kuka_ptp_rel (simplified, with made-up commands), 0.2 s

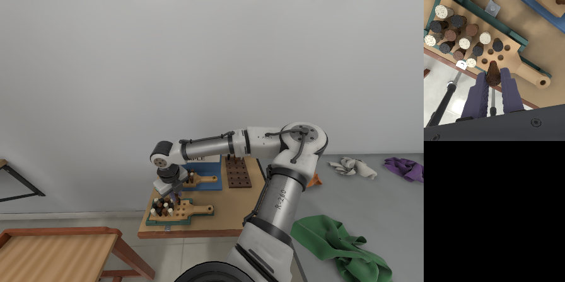R joints 40 109 -92 131 102 -77 41, 568 159 137, 1 -1 -100, 75 -66 2, 17. Torso joints 642. Base. Camera 257 4 648, 80 3 -60, 4 -100 0

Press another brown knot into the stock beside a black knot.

PTP_REL {A1 -0.57, A2 -1.14, A3 0.42, A4 0.31, A5 -0.73, A6 -0.99, A7 1.14}
GRIP(0.0)
SET_torso({t1 1.3})
